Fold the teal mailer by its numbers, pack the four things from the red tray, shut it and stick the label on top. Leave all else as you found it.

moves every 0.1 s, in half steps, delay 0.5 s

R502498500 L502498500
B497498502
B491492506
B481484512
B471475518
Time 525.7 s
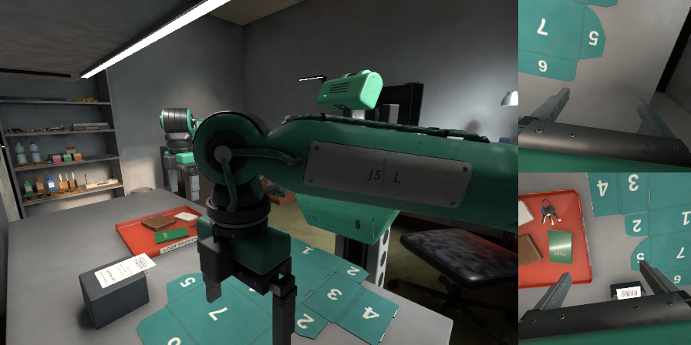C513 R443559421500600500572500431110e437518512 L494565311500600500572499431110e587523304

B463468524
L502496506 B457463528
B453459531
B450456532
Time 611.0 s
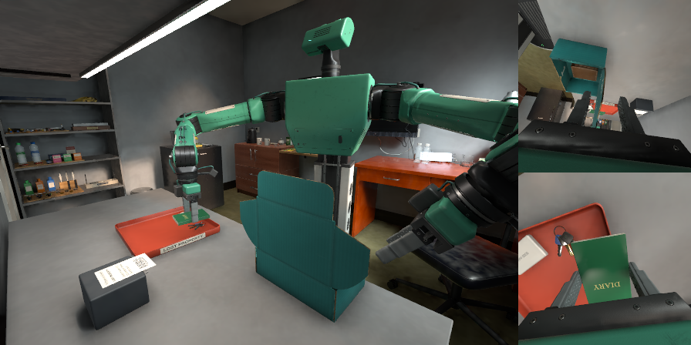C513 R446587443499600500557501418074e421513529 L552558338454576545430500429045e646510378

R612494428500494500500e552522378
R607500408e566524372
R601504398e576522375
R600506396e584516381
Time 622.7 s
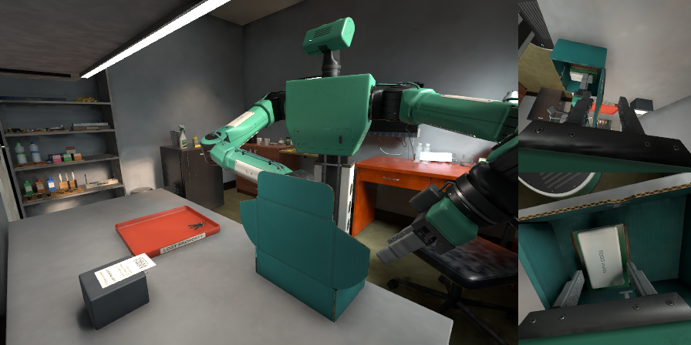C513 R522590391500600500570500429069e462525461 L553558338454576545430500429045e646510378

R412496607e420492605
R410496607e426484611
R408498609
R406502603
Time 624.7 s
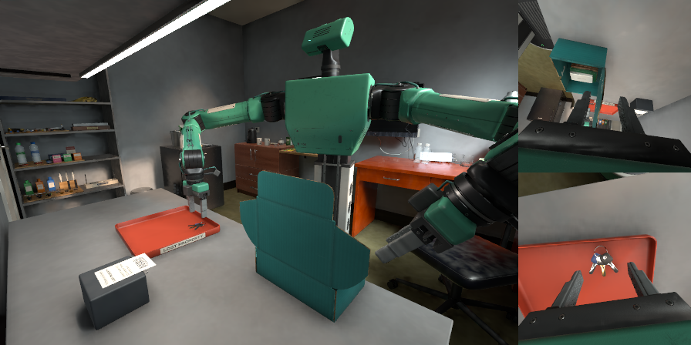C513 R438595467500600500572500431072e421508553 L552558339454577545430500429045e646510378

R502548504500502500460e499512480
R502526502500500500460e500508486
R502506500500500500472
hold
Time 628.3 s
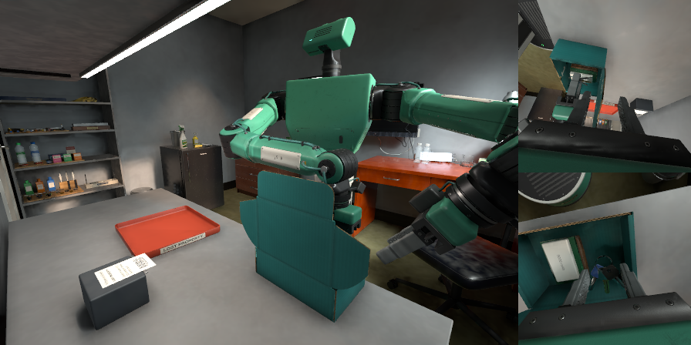C513 R541583376500600500570500429050e482522448 L552558338454576545430500429045e646510378

hold
hold
R502536504e512514500
R504574506e520532503
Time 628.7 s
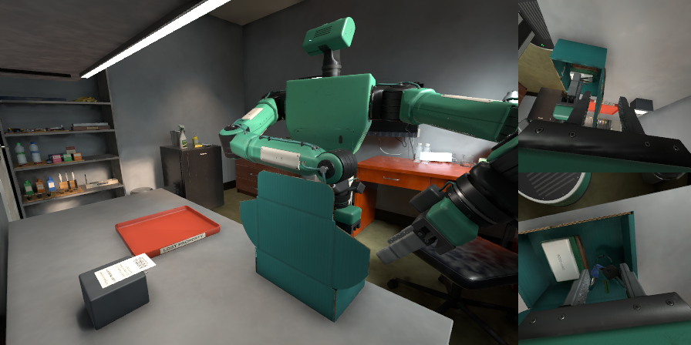C513 R541584376500600500570500429050e482522448 L553558338454576545430500429045e646510378

R504594508e526546507
R502584504e526542507
R500568504e524532505
R500546502498502500514
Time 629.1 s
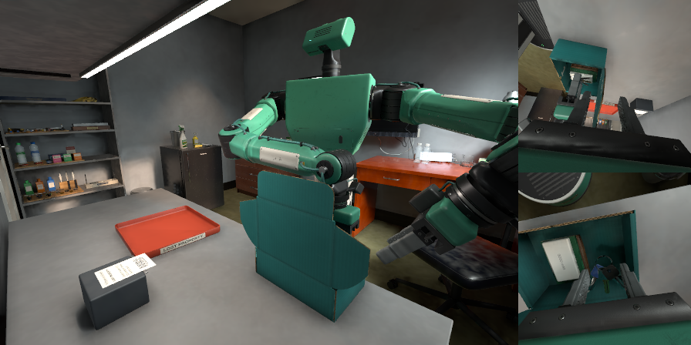C513 R541586376500600500570500429050e483523448 L553558338454576545430500429045e646510378

R498524502
hold
R498498502500500500500
R498488502
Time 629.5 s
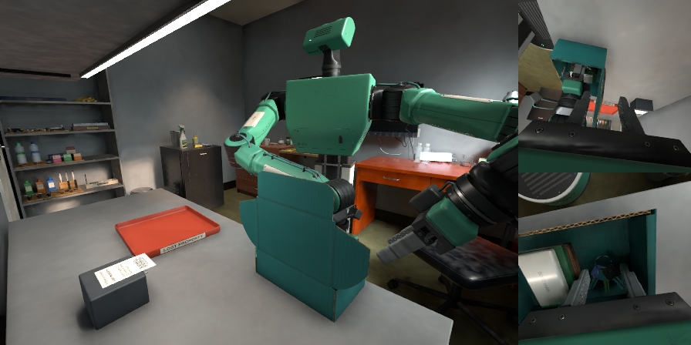C513 R542604376500600500570500429050e487531450 L553558338454576545430500429045e646510378

R500444502
R498398504
R494378508500498500500e468444489
R487388516498494500500e460446495
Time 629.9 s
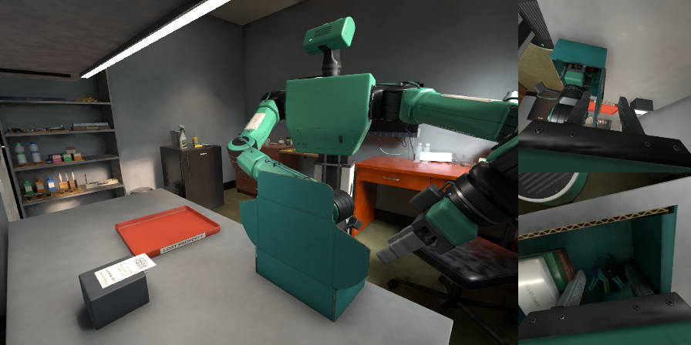C513 R542608376500600500570500428064e488532450 L553558338454576545430500429045e646510378

R459416541492480502500e429458517
R434446570486464504500
R415462587484456507500
R413468591484456507500
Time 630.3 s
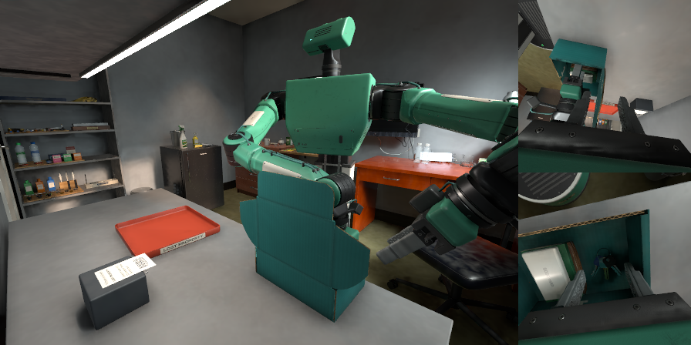C513 R541591377500600500570500428064e483525449 L553558338454576545430500429045e646510378

R415468593482454507500e389474584
R415468593482454507500e391468594
R415468593484454507500e399466602
R415468593484454507500
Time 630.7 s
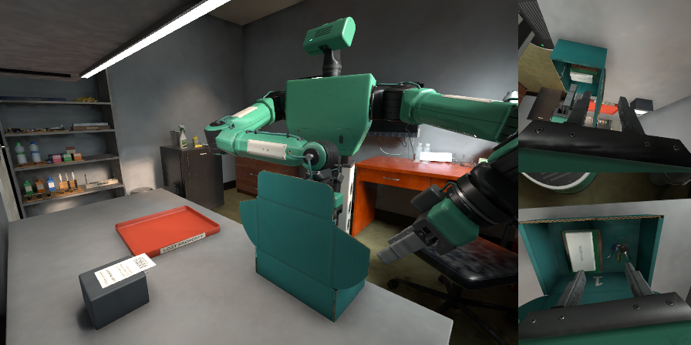C513 R530578389498600491584497445064e463518457 L552558338454576545430500429045e646510378

R417468593484454507500
R419468583482452505494
R429470542478448499500
R440472498474442493493
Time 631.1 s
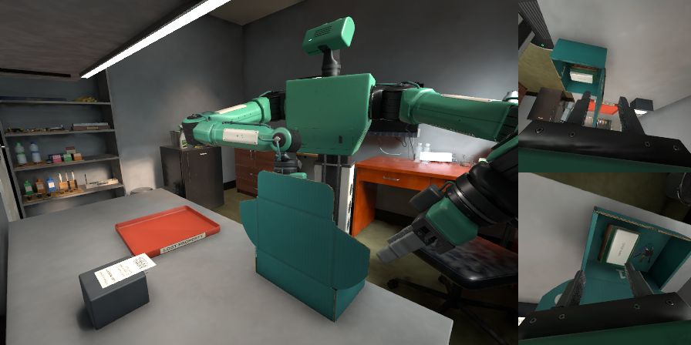C513 R513571407498597477597496475064e441512477 L553558338454576545430500429045e647510378

R451476464472436489500e473488583
R454476450469434485493e484490561
R458476447469436485500
R458474449469438485500
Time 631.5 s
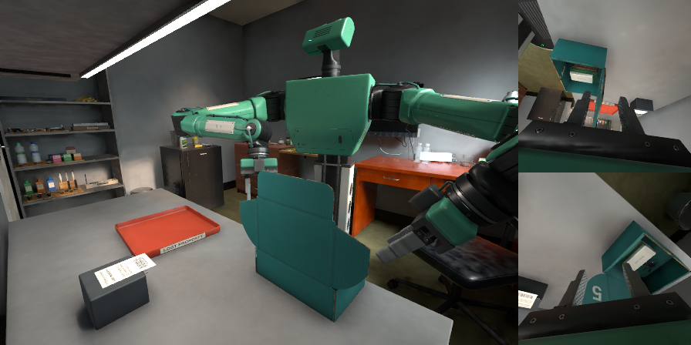C513 R497564422505593464599498510058e425507504 L552558339454576545430500429045e646510378

R471480467478456491500
R487488484488478496500
hold
hold
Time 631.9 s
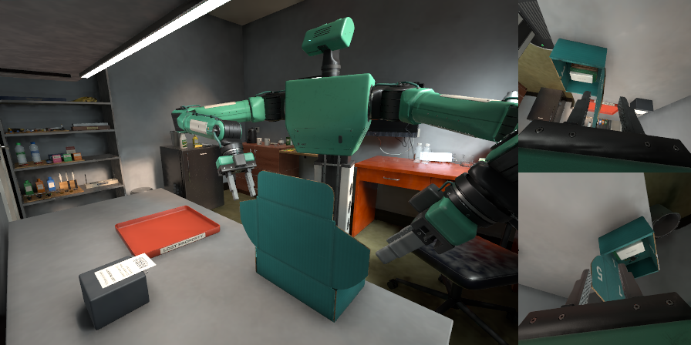C513 R486559412536581454581497558044e421505518 L552558338454576545430500429045e646510378

hold
hold
R502500502
hold
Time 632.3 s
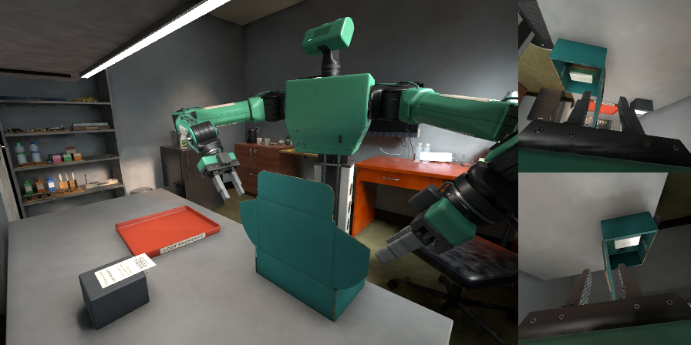C513 R482557409545576454572500570044e421507520 L552558338454576545430500429045e646510378

hold
R516524487498500502496 L483524519498502502496
R529550473 L467548533498504502500
R535560467498500502496 L463560537
R529548471 L469550531500502500496e480520501
R517526485500500500496e509508472 L483528521
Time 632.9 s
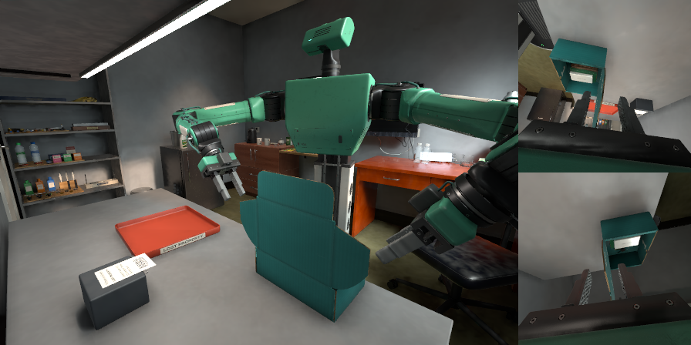C513 R483557409545577454572500570044e421507520 L552558338454576545430500429045e646510378

R508508498e504502488 L494504508498500500496
R502496502498502500496e502500496 L502496504
L502498504500500500496
R500498502500500500496
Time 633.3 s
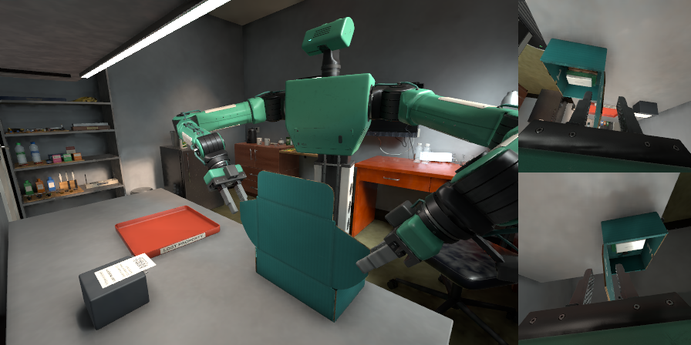C513 R489569402544577453572502570032e424512511 L545570345455576546428499431037e644515378

L500498500500500502496
R500498502500500500496
L502498502500500500496
R500498502500500500495
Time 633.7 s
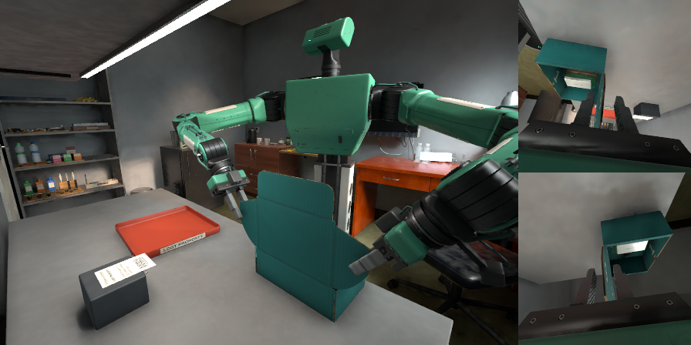C513 R489569402544576452572502569028e424512510 L545570346455577545428499430029e643515378

L500498504500500500496
L500498502
R502498502500500500496 L500498502500500500496
hold
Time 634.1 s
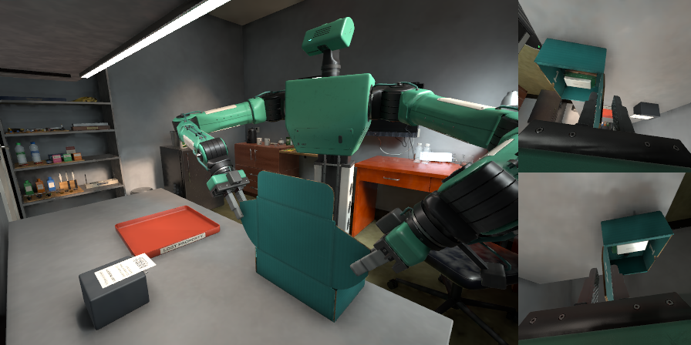C513 R489569402544577453572502570015e424512510 L545570346454576546428498430021e644515378

R502498502500500500497 L500496502500500500497
hold
R500498502500500500497 L502498502498500500497
hold
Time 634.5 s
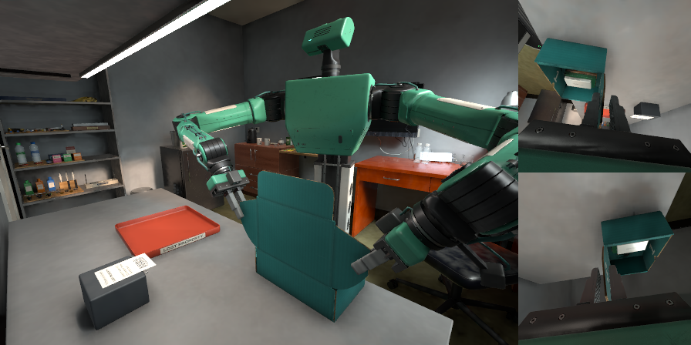C513 R489569402544577453572502570011e424512510 L545570346454576546428499430013e643515378

R500498504500504500500 L502498504500496500497
R508500510500526502500 L506498510500474500500
R517500515498548502500 L513498520500452502500
R527500519496560502505 L519500527498440504505
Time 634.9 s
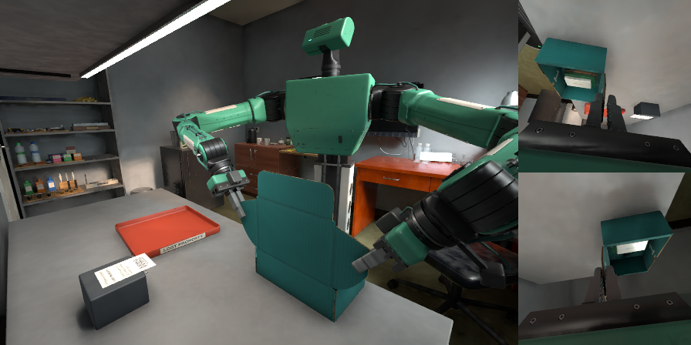C513 R489569402544577453572501570003e424512510 L545570346454576546428498431003e643515378

R531502517494562502500 L517500529498436504500
R533502515492564504500 L515502529496436506500e583484529
R532504511492562504500 L511504530496440508500e571480528
R532504507490558502500 L509504530496442510500e557482524
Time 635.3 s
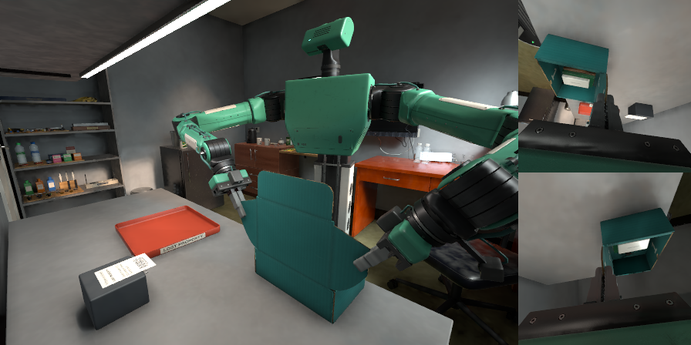C513 R491569403535577446582502557003e424512511 L546570347447576537441498419002e652515380

R530504507488554502500 L507506530496444512500e541492521
R530504505488552502500 L505506530496448512500e533518523
R528504503488552502500 L503506530498450512500e523548527
R530506501486552502500 L501508528498448514500e517574533
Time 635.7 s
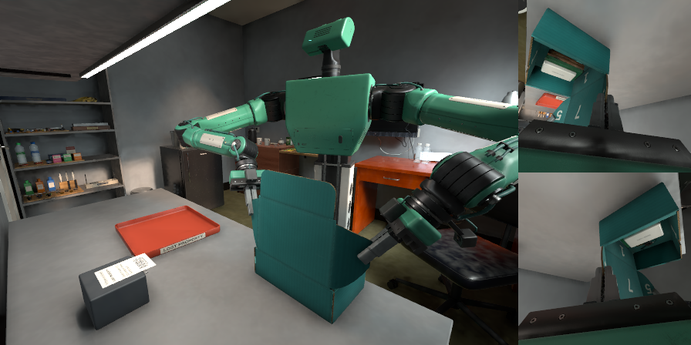C513 R497569406505574433599506515003e428523508 L549571353433574508482494402003e670513386

R530506501482554503500 L499510528499446518500e507584534
R530508501480556503500 L499510530497444520500e495592536
R530510499478556503500 L497512528497442522500
R530514499474552505500 L497514526495444528500
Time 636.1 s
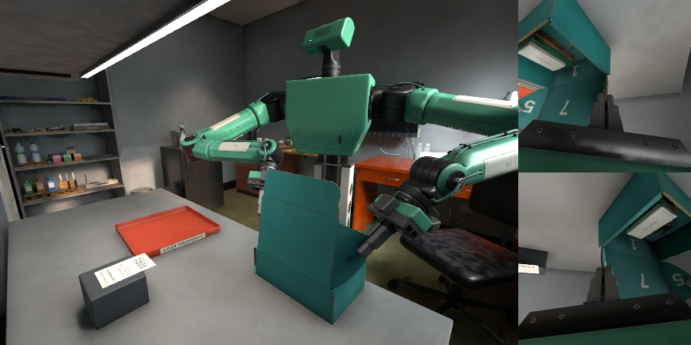C513 R504571407474567430596508472003e438536496 L550572360430567476525492404003e679516391

R528522503466542513500 L501522524487456534500
R522526509463528521500 L509526520477470537500
R516530513465512527500e540534501 L512530514471486535500
R511532516467502531500e529536517 L514530510467496533500e517564581
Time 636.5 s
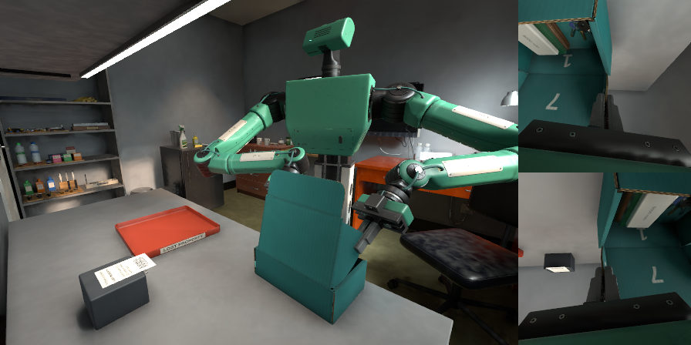C513 R509573406449557436580504440003e455549484 L550574366434558452556496417003e679533399

R507534516471496533500e521540531 L514532506465502527500e511558582
R503532516477494533500e517540535 L512530504467502523505e503556576
R500520512487496520500e511526526 L508520502480500513500e498536548
Le497514516
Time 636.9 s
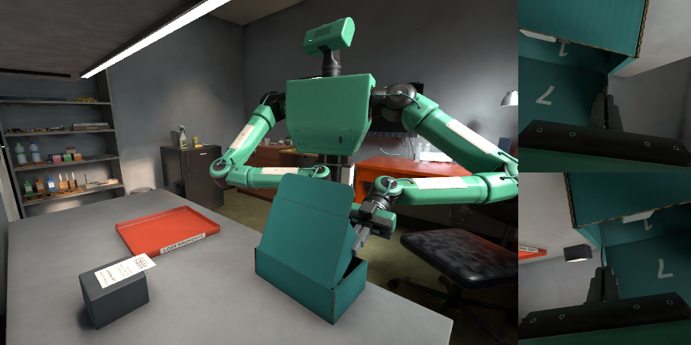C513 R514578407430533437566497425003e469558480 L551579370434533432573504431003e679553414

hold
hold
hold
hold
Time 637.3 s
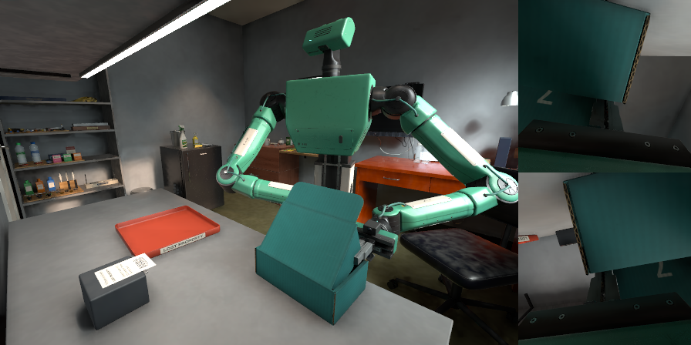C513 R515583409428507431569499428003e472565485 L553585372428506431570502428003e682563429

R498502504500500500490 L502498498500498498515
hold
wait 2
L506496508
L535494533
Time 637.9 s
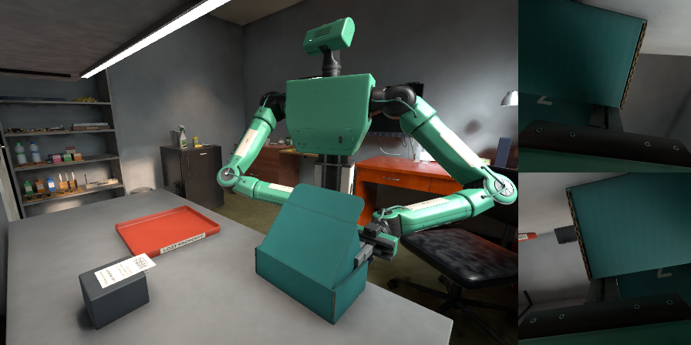C513 R515583409428506431569499428003e472565485 L553585372428506431570502428009e682563429

L562488548502500496514
L561480522513502484500e561424474
L543474480525504471500e543394422
R496500500500500498500 L527470459531506465509e525382405
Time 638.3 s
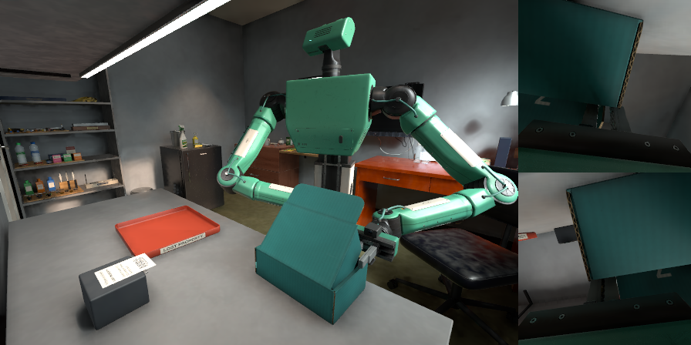C513 R515584409428506431569499428002e472565485 L553585371429507430570501429018e682562429

R496500500 L511468462533508463500
L497464468533510463500
L489460470533510463500
L489460474531514463510
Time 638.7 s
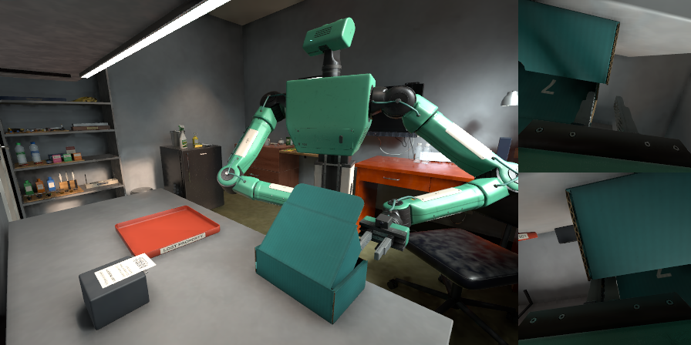C513 R516584409428506431569499428002e472565486 L565582375430521432569500428032e693548424

L487452482529522461500
L488444488527530461500
L484436497525540459509
L482422507521558457500
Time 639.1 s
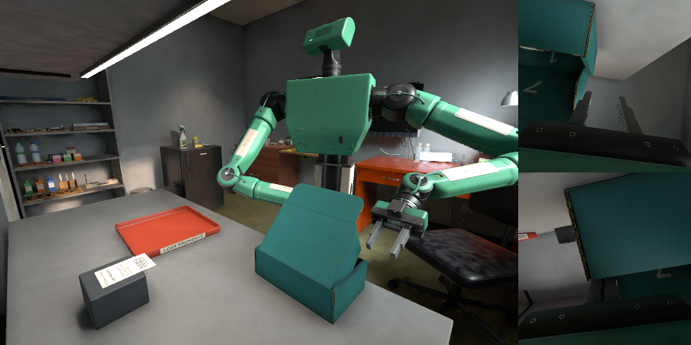C513 R515584409428506431569499428002e472565486 L566575366436552444565499424041e692528407

L479410521514574455506
L475414531505582458500
L469432537491580460500
L456462546467576467500
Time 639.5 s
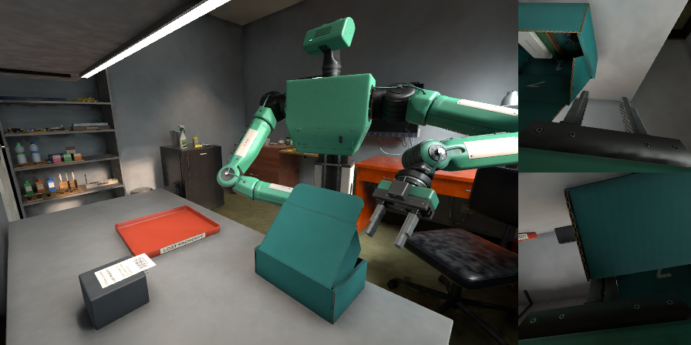C513 R515584409428506431569499428002e472565486 L563564362446577468548497412060e685516396

L446486550449574474500
L440494552441574478500e423486469
L436494554447566482500
L424498569464546487500
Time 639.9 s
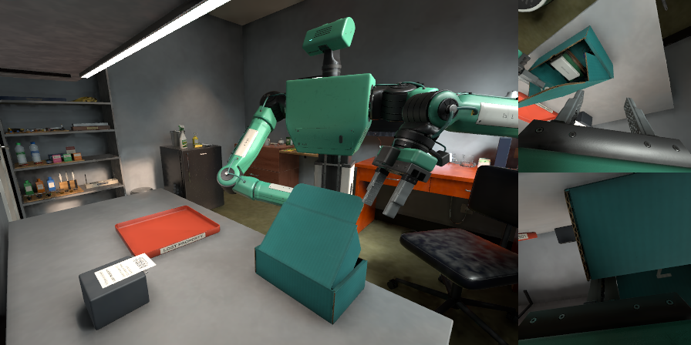C513 R515584409428506431569499428002e472565486 L558547368465593495487490401066e671508385

L419502579480524493500
L425504575
L438504562498502500500
L465502537
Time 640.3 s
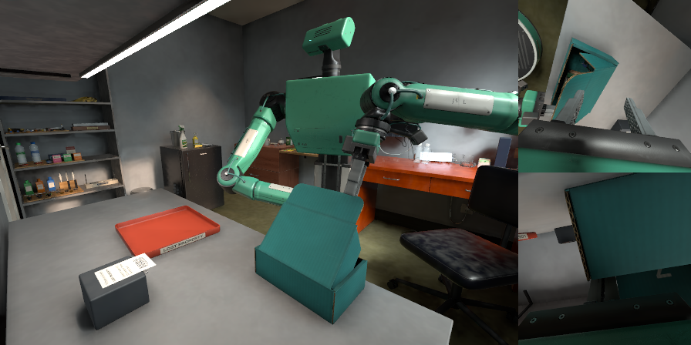C513 R515584409428506431569499428002e472565486 L547546377471593477443464426066e655505379

hold
hold
hold
hold
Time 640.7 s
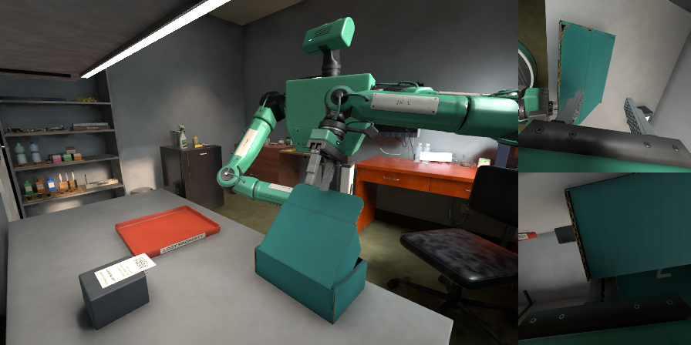C513 R515584409428506431569499428002e472565485 L532547392471591472435459436066e635506375

hold
L496500502
hold
hold
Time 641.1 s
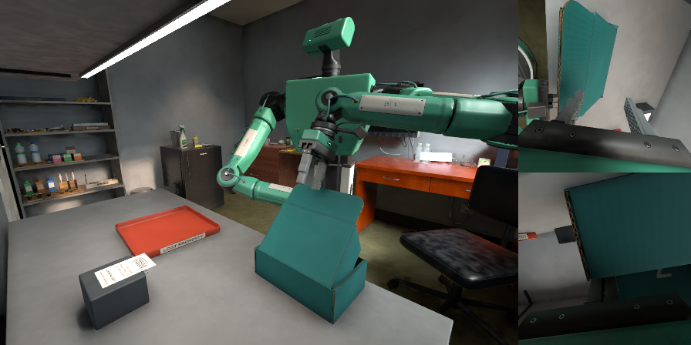C513 R515584409428506431569499428002e472565486 L531547393471591472435459436066e633507375

L498498502
hold
L500498502500500500497
L506508508500500498497
L517524515
L521536521
L521538521
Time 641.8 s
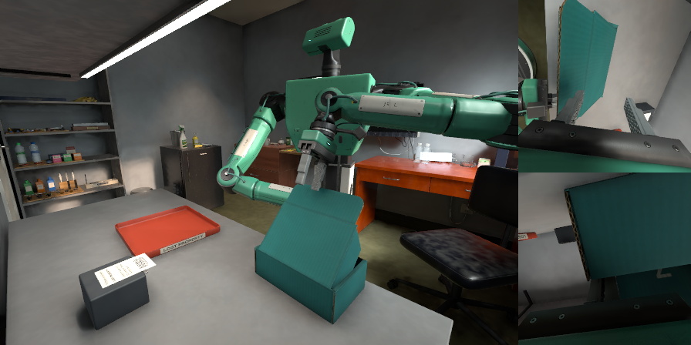C513 R515584409428506431569499428002e472565486 L530547393471591472435459436066e632507375

L515544519e514518504
L508552512
L500558502498500502500
L490558492494500506483
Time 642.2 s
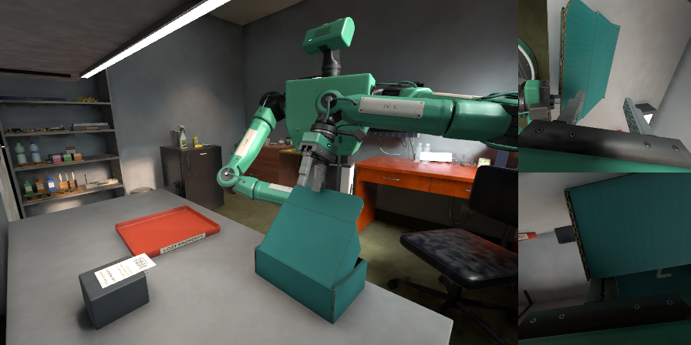C513 R515584409428506431569499428002e472565485 L533551395471592472434460436063e634509376

L481552485490498510500
L477546479486498514464
L473538475481500519500
L475534475477500521482
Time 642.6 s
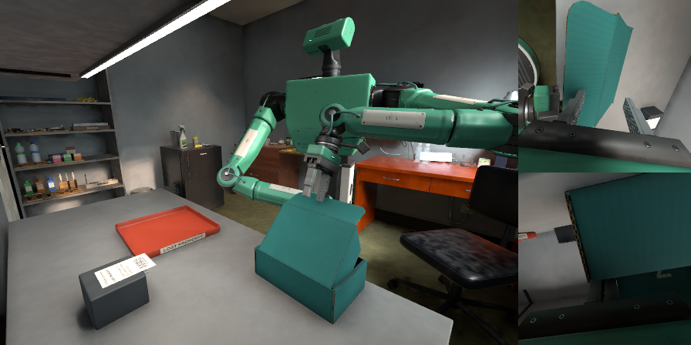C513 R515584409428506431569499428002e472565486 L535559398471592472434460436063e637514377

L479526479481498519500
L490518488488498514485
L492510492490498510500
L494510494492498508500
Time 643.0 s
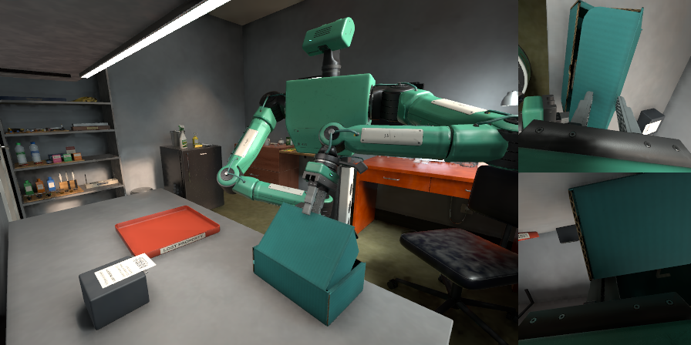C513 R514584409427506432568500427003e473565485 L532568395464587465438450439025e638520379

L494510492494498506500
hold
L496510494
hold
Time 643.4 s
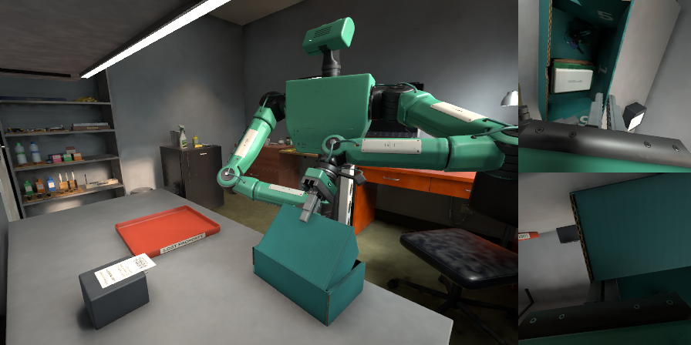C513 R514584409427506432568500427003e473565485 L529570392453576455445435447007e640524380

R506496504498496498514
hold
hold
hold
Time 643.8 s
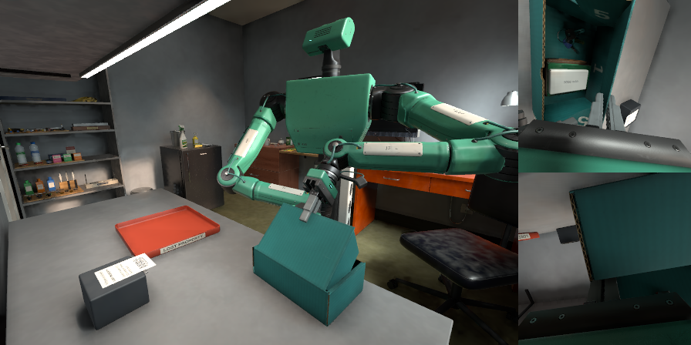C513 R514584409427507432568500426003e472565485 L529570392450572452447431451007e641525381

hold
R519496525e515524521
R544492560500500500503e536554551
R529480579512494512500e513552578
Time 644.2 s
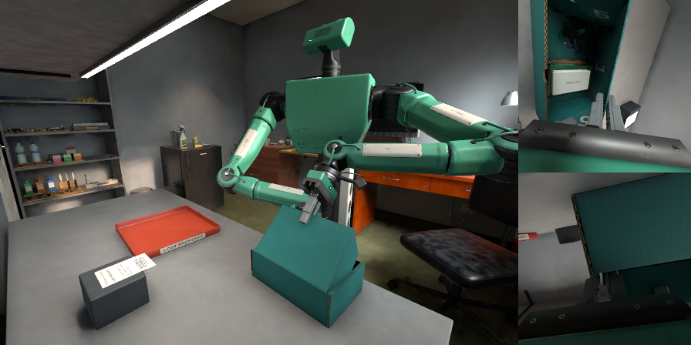C513 R515584409428507431569499427017e472565486 L528571391451572451448431450006e640525381

R481464577529486529504e465526593
R440460556542480543500e431504600 L502512504494498508500
R429466535548476550503e428496607 L508524510483498521500
R429472521552472554500e432488604 L515532516475500527500
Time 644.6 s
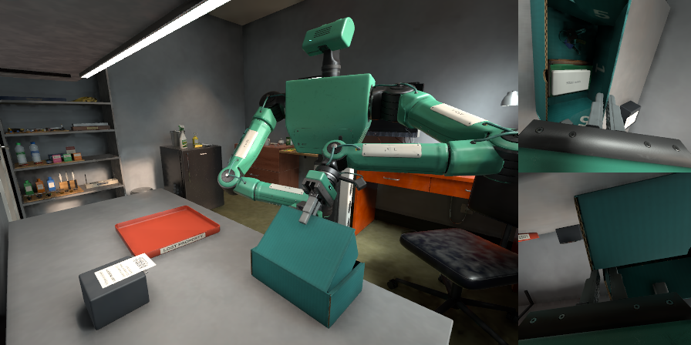C513 R519583414428507431569499428019e475570490 L528571391451572451448431450006e640525381

R430474514552472554504e423464577 L517534515471500529500
R428476515554472554500e410436545 L516536513471500531500
R428476513552474554500e403418525 L514536512471498529522
R422486499546478546500e413414521 L510528508481498521500
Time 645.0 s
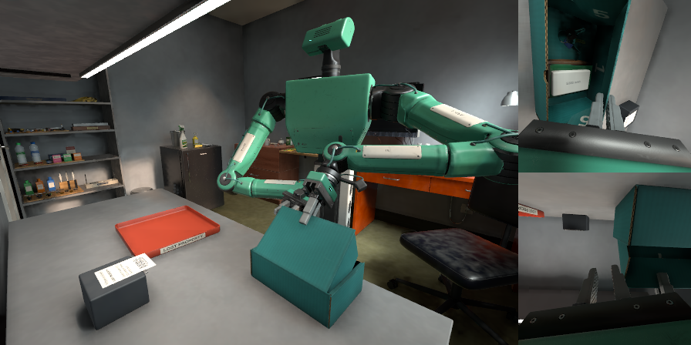C513 R512576426435510424573536442026e466573511 L529573392447566447453425454006e643529382

R413496477535482535500e427418519 L506512506492500508522
R402504457527486527500e437422516 L506508504510500492500
R396512446521490521500e448430512 L508514510527500473509
R396514440519492517500e460438505 L512514512537500463500
